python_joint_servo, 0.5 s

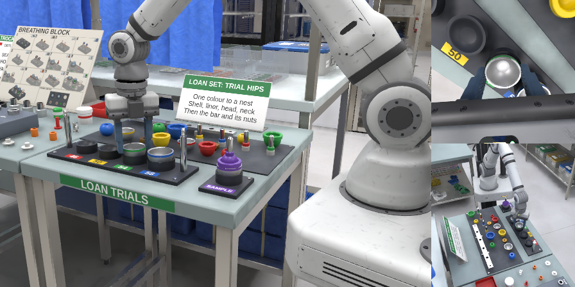R joints -15 33 102 0 45 46, 582 140 44, 0 0 -100, -51 -86 0, 52. Torso joints 421. Camera -105 752 359, 57 -76 -32, -80 -60 2
arm.servo_j([-0.264, 0.579, 1.774, -0.004, 0.785, 0.798])
arm.gripper.move(0.052)
torso.move(0.421)

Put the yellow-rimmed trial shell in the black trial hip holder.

arm.servo_j([-0.261, 0.573, 1.768, -0.004, 0.797, 0.795])
arm.gripper.move(0.067)
